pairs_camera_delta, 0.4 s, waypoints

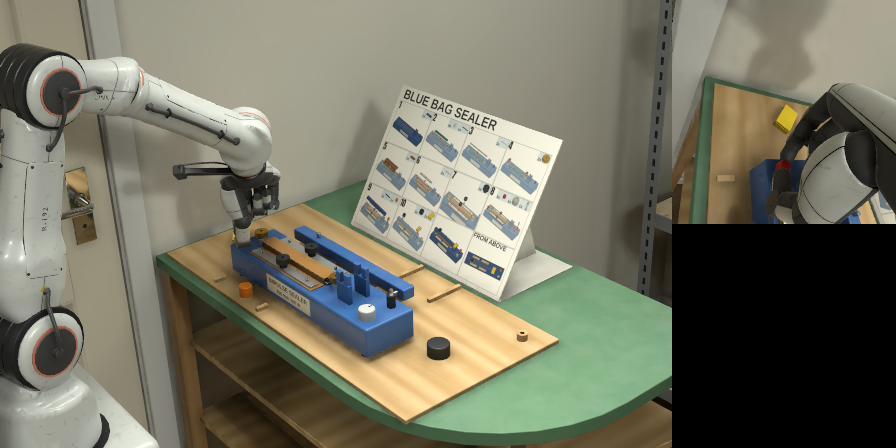R -173 31 1959, 5 89 46, -13 -45 88, 1, tips 24 50 154, 26 82 156, 9 64 90, -14 60 80, -31 59 73. Base. Camera 960, -5 -90 -44

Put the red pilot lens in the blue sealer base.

position x=+1 y=+1 z=+1 rotation rx=+0.0 ry=+0.0 rz=-0.1 grip=-1 thumb thumb_x=+0 thumb_y=+4 thumb_z=-1 index index_x=+0 index_y=-4 index_z=-2 middle middle_x=+0 middle_y=+0 middle_z=+0 ring ring_x=+0 ring_y=+0 ring_z=+0 little little_x=+1 little_y=+0 little_z=+0 | base forward=+0 left=+0 turn_left=+0.0
